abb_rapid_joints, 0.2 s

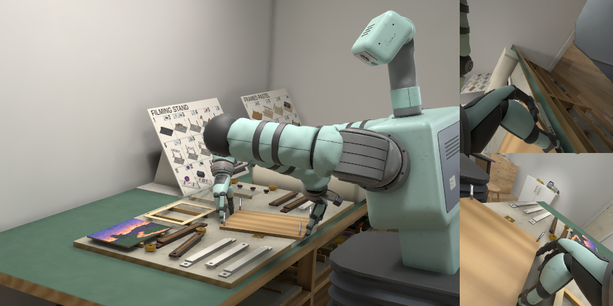R joints 82 32 -62 61 139 -92 -28, 546 -35 28, -24 -5 -97, -14 99 -1, 44, tips 7 -2 104, 16 81 105, 5 29 78. L joints 103 28 -96 128 56 -62 70, 319 -88 26, 22 4 -97, -9 100 2, 43, tips 17 1 104, 16 -26 74, 3 -82 105. Torso joints 176. Base. Camera -310 1445 560, 49 -85 -20, -86 -51 4
T_ROB_R: MoveAbsJ [81.8,32.3,-62.4,61.0,139.4,-92.3,-27.9], vmax, fine, tool0;
T_ROB_R: g_MoveTo 44.1;
T_ROB_R: Set_thumb [7.2,-1.6,104.0];
T_ROB_R: Set_index [15.8,81.4,105.0];
T_ROB_R: Set_middle [4.9,28.7,78.5];
T_ROB_L: MoveAbsJ [103.0,28.1,-96.5,127.9,56.1,-62.5,69.5], vmax, fine, tool0;
T_ROB_L: g_MoveTo 42.8;
T_ROB_L: Set_thumb [16.6,1.4,104.3];
T_ROB_L: Set_index [16.3,-25.9,73.8];
T_ROB_L: Set_middle [3.0,-82.2,105.2];
Set_torso [176.2];
Set_base [0.0,0.0,0.0];

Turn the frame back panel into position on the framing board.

T_ROB_R: MoveAbsJ [81.3,32.8,-62.6,62.4,139.6,-92.2,-27.4], vmax, fine, tool0;
T_ROB_R: g_MoveTo 43.2;
T_ROB_R: Set_thumb [24.3,-1.8,104.2];
T_ROB_R: Set_index [23.9,78.1,105.7];
T_ROB_R: Set_middle [5.0,28.5,79.2];
T_ROB_L: MoveAbsJ [103.2,28.6,-96.7,127.2,56.0,-62.3,68.6], vmax, fine, tool0;
T_ROB_L: Set_thumb [10.6,2.3,104.3];
T_ROB_L: Set_index [16.3,-25.8,74.0];
T_ROB_L: Set_middle [4.0,-79.2,105.2];
Set_base [0.0,-0.1,0.0];
